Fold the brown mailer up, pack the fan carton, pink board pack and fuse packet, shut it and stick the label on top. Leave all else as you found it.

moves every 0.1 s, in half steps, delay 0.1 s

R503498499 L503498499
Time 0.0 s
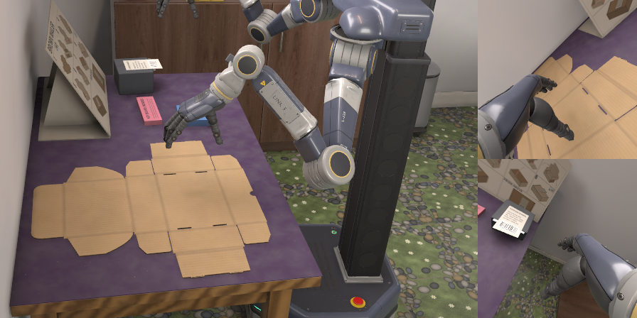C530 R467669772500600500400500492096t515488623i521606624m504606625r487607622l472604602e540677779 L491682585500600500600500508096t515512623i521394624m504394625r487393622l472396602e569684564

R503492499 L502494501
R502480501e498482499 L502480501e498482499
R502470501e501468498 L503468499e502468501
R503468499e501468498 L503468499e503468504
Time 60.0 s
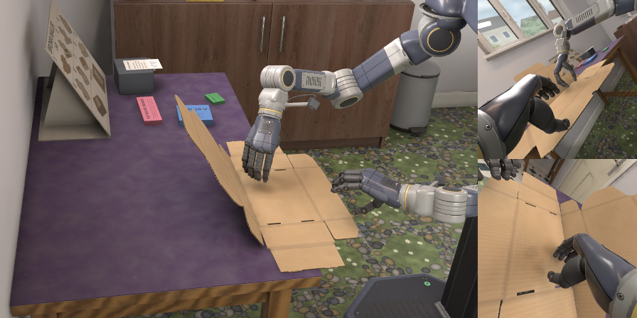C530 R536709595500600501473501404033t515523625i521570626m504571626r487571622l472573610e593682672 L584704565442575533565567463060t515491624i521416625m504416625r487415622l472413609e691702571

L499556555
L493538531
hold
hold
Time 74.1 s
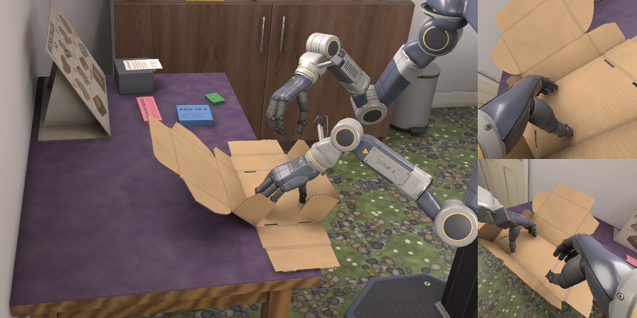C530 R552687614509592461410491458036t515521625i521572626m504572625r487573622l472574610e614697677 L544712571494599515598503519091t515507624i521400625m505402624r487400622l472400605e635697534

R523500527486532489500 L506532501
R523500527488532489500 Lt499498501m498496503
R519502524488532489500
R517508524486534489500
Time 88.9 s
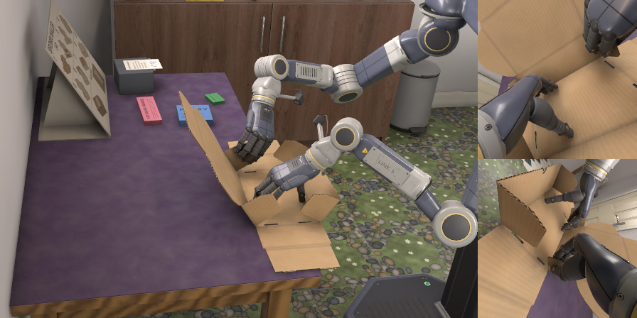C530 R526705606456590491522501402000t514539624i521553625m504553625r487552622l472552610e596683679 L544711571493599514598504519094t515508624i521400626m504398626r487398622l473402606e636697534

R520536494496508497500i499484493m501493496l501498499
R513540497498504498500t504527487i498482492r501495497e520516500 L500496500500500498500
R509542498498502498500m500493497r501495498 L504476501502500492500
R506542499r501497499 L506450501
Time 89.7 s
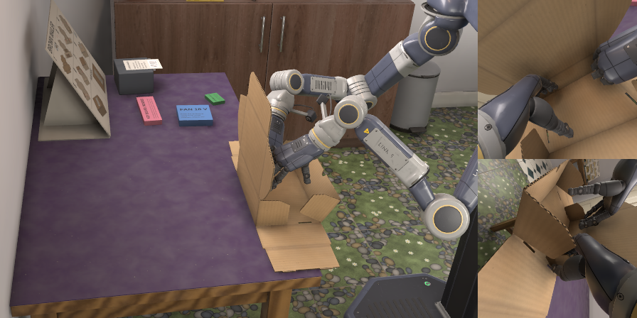C530 R530711605452587489515496401000t513541623i520554625m505552624r488550622l473550609e605690679 L546696571496599515598501519094t515508624i521400626m504398626r487397622l473402606e627691533

L521446437506502520500e533512470
L530462414506502528500e569532472
L534472405508502532500e591544486
L530476404508502532500e592542501
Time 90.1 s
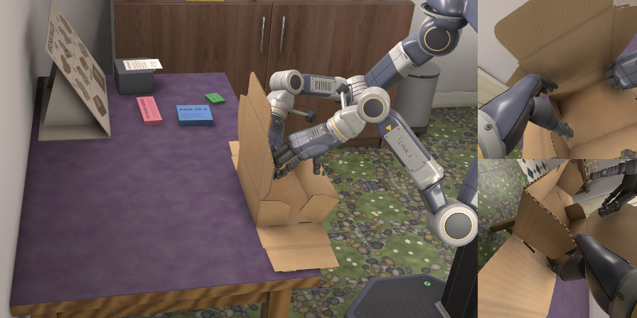C530 R530711604452587489515496401000t514541623i521554625m505552624r487550621l473550609e605690679 L550683559482597519597514519094t515508624i521400626m504398626r487397622l473402606e633693527

L513482417506502528500e567528504
L491488437504502519500
L462496459502500511500
L442500476
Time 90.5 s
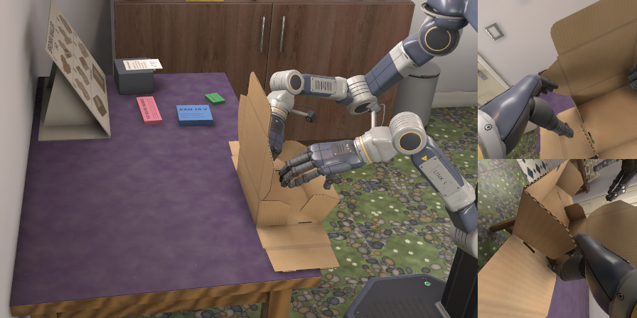C530 R530711604451587489515496401000t514541623i521554625m505552624r487550621l473550609e605690679 L552679541463590524593533518094t515508624i521400626m504398626r487397622l473402606e647699527

L434500484
L435500486
L457500491500500500500
L490502498i500496499
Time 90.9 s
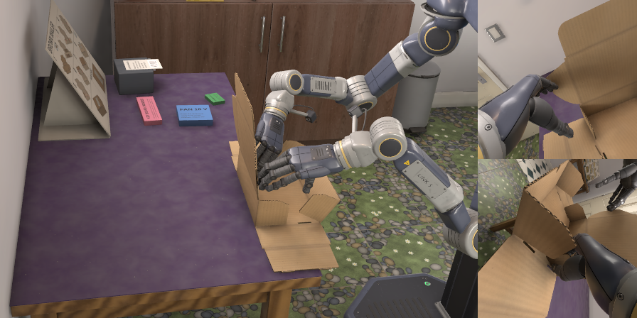C530 R530711604451587489515496401000t514541623i521554625m505552624r487550621l473550609e605690679 L540678537462589524592534519093t515508624i521402627m504399626r487397622l473402606e640695523

L539502508i500495498
L581502515i500494498
L594506510505500497500
L589508496513502495500i500497499
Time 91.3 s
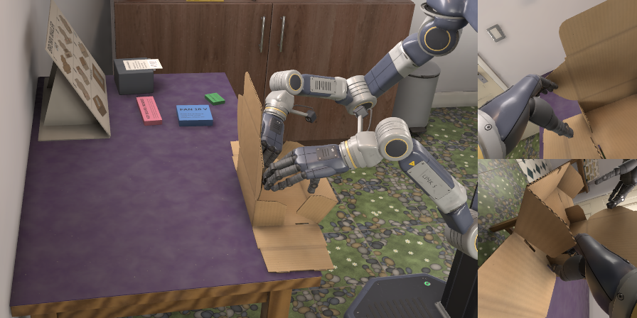C530 R530711604452587489515495401000t514541623i521554625m505552624r487550621l473550609e605690679 L547678538461589524592535519094t515508624i521400626m504398626r487397622l473402606e645698526

L574512477522504490500i500498500
L561516462532506486500
L555520454536508485500
L553520450536508485500
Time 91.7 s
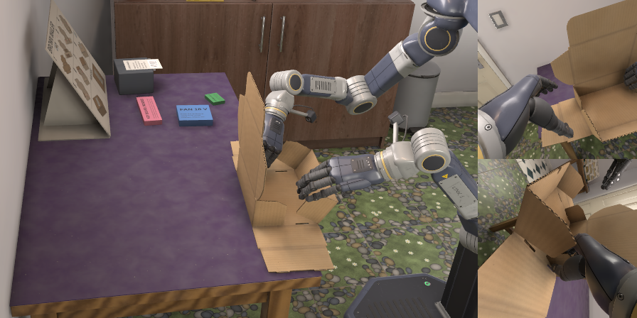C530 R530711604452587489515495401000t514541623i521554625m505552624r487550621l473550609e605690679 L564680534467586538594527522095t515508624i521398626m504398626r487397622l473402606e655702531

L551520449536506485500
L551520449535506487500e517498485
L549522449535506487500
L545530450532506486500
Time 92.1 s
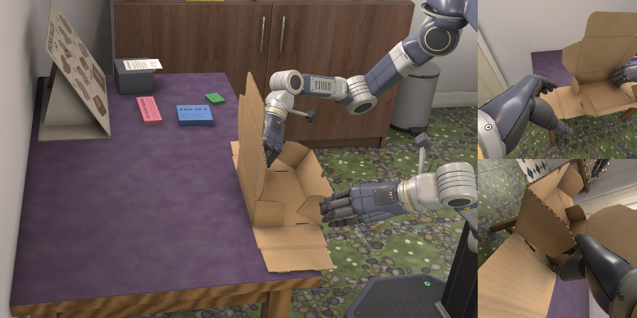C530 R530711604452587489515495401000t514541623i521554625m505552624r487550621l473550609e605690679 L576684524477575562597511522095t515508624i521398625m504398626r487397622l473402606e659702529

L535548452522504490500
L526568454511502494500
L515584456505502497500
L509588459
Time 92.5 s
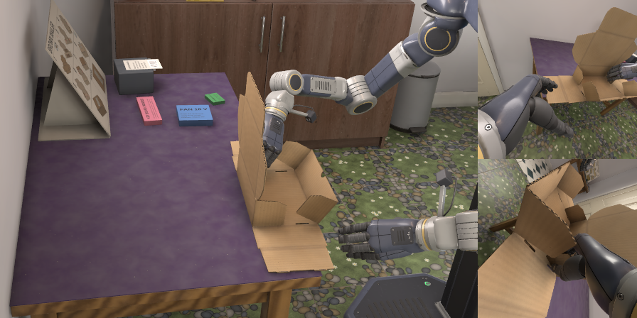C530 R530711604452587489515495401000t514541623i521554625m505552624r487550621l473550609e605690679 L585694514484565575598501520095t515508624i521398625m504398626r487397622l473402606e661703529

L503560474
hold
L498502502
hold
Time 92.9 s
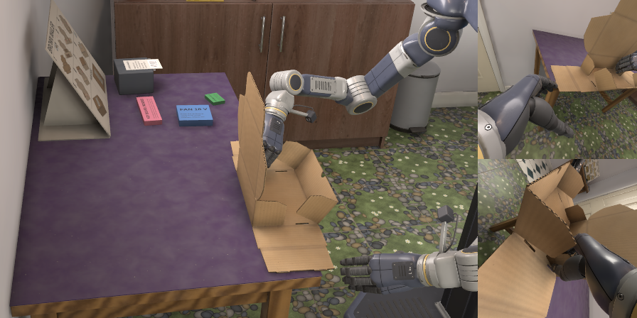C530 R530711604452587489515496401000t514541623i521554625m505552624r487550621l473550609e605690679 L586706508485564576598500520095t515508624i521398625m504398626r487397622l473402606e662703530

hold
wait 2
L496500501
hold
hold
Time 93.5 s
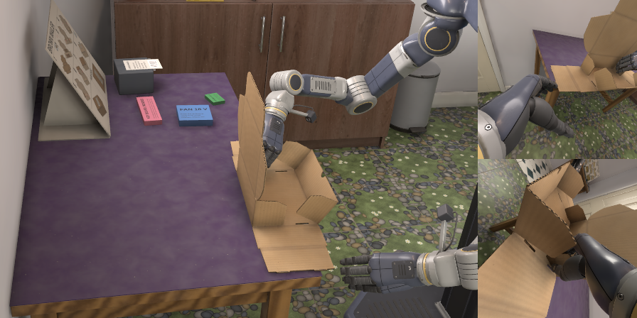C530 R530711604452587489515495401000t514541623i521554625m505552624r487550621l473550609e605690679 L586706508485564575598500520095t515508624i521398625m504398626r487397622l473402606e662703530

L498500502
hold
Le509498496
Le523496486
L498500500e531494480
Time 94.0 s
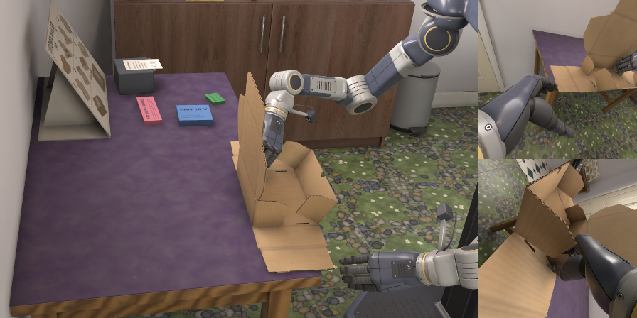C530 R530711604452587489515495401000t514541623i521554625m505552624r487550621l473550609e605690679 L586706508485564575598500519095t515508624i521398625m504398626r487397622l473402606e663703530

Le533492478
Le534490476
Le534490474
Le536486473
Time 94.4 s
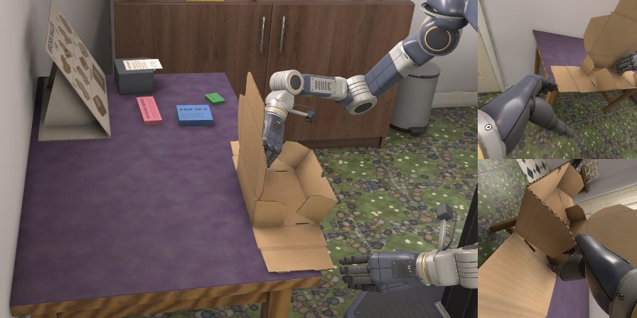C530 R530711604452587489515495401000t514541623i521554625m505552624r487550621l473550609e605690679 L586706508485564575598500519095t515508624i521398625m504398626r487397622l473402606e670701525

Le537482471
Le537480469
Le540476465
Le540470463
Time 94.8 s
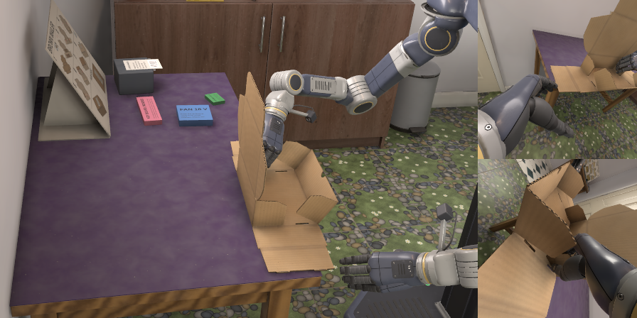C530 R530711604451587489515495401000t514541623i521554625m505552624r487550621l473550609e605690679 L586706508485564575598500519095t515508624i521398625m504398626r487397622l473402606e678697518

Le539466461
Le537462459
Le535458458
Le531452458
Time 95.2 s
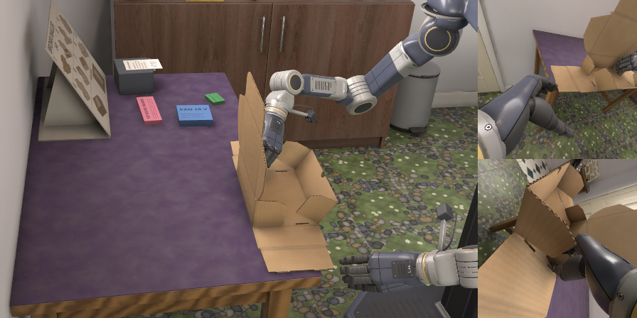C530 R530711604451587489515495401000t514541623i521554625m505552624r487550621l473550609e605690679 L586706508485564575598500519095t515508624i521398625m504398626r487397622l473402606e686690510

L498500500500498500500e527452461
Le515470477
hold
hold
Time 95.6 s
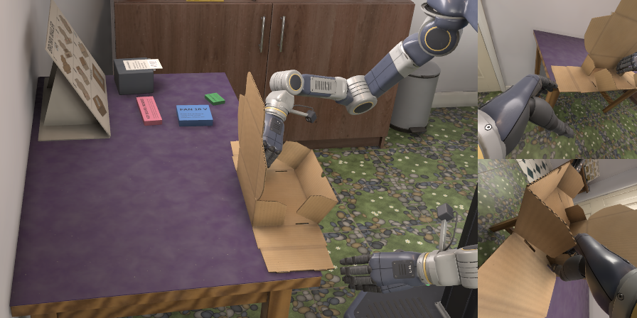C530 R530711604451587489515496401000t514541623i521554625m505552624r487550621l473550609e605690679 L586706508484564575598500520095t515508624i521398625m504398626r487397622l473402606e691681502

L492532500500502500500
L486564497500506500500
L484574501500506500500
L485564505498506500500e475512503
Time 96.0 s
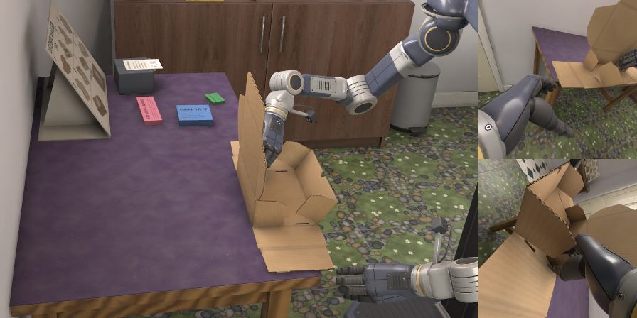C530 R530711604451587489515496401000t514541623i521554625m505552624r487550621l473550609e605690679 L585714508486564576598500517095t515508624i521398625m504398626r487397622l473402606e689683503

L487546516
L489528524
L491508535
L491490535
